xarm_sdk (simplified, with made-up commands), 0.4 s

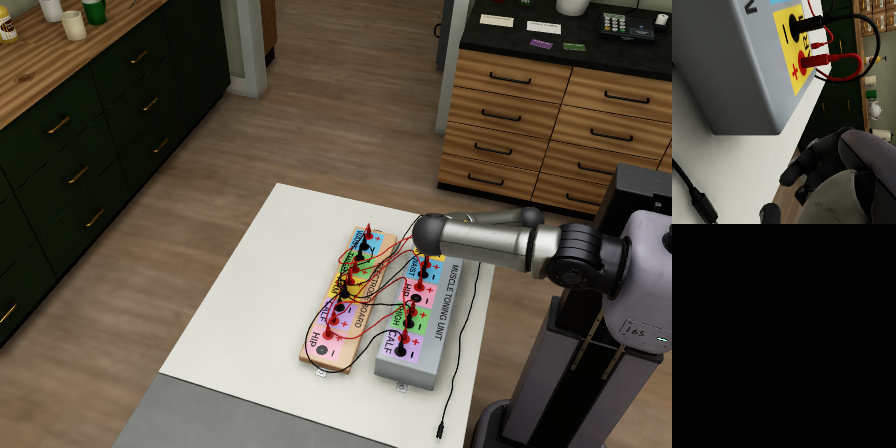R -250 -337 74, -45 1 -89, -3 -100 0, 10, tips 15 23 91, 14 55 92, 5 36 62, -8 34 55. Base. Camera 916 -309 1185, -67 -26 -69, -37 93 1
arm.set_servo_cartesian([-250.3, -337.4, 74.1, 179.8, 27.1, -1.7])
arm.set_gripper_position(101)
arm.move_thumb(14.9, 23.4, 90.8)
arm.move_index(14.4, 54.9, 91.8)
arm.move_middle(5.5, 36.2, 61.8)
arm.move_ring(-8.2, 33.6, 55.2)
base.move(0.0, 0.0, 0.0)

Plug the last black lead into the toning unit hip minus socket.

arm.set_servo_cartesian([-251.1, -336.1, 45.5, 180.1, 28.6, -1.6])
arm.set_gripper_position(105)
arm.move_thumb(14.8, 23.5, 90.8)
arm.move_index(14.3, 54.7, 91.8)
arm.move_middle(5.5, 36.2, 62.0)
arm.move_ring(-8.2, 34.2, 55.4)
